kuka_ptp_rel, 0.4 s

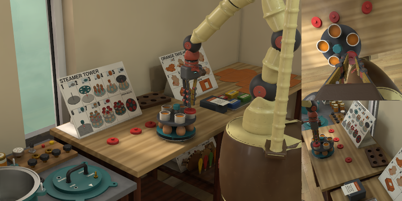R joints 20 -17 34 120 0 42 20, 362 -119 168, 0 0 -100, -64 -77 0, 22. Torso joints 226. Base. Camera 75 1824 928, 22 -91 -36, -97 -24 0

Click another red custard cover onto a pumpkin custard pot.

PTP_REL {A1 7.41, A2 7.71, A3 -1.45, A4 -9.03, A5 0.26, A6 2.70, A7 -12.63}
GRIP(24.7)
